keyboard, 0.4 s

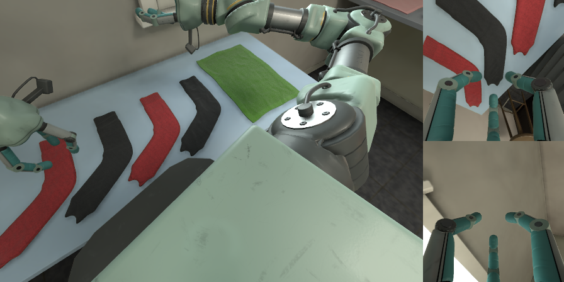R -164 195 511, -98 1 21, -13 -79 -60, 50, tips 0 -33 147, 28 16 146, -28 16 146. L -353 345 173, 0 100 0, 99 0 17, 49, tips 0 33 147, 28 -16 146, -29 -17 146. Base. Head -46 60. Camera 1356, 0 87 50, 100 0 0

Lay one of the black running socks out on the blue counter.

R> a27 f58 s18 k3 q3 l16
